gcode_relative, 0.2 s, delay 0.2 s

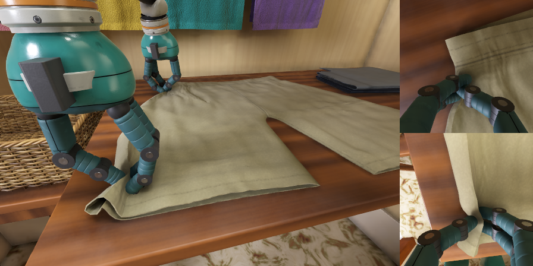R 327 133 797, 1 -1 -100, 29 -96 2, 0, tips 0 6 140, 12 23 145, -12 24 145. L 685 174 795, 27 -1 -96, -1 -100 1, 0, tips 0 -6 141, 12 -1 147, -12 -14 142. Base. Head 8 30. Camera 186 12 946, 86 12 -50, 14 -99 0

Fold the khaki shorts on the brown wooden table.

T2 G91 G1 X0.0 Y0.0 Z8.8 A-0.1 B1.1 C0.0 S55.2
T2 M100 (thumb) 0.0 18.5 1.2
T2 M100 (index) 0.0 -23.1 0.1
T2 M100 (middle) 0.0 -9.7 0.8
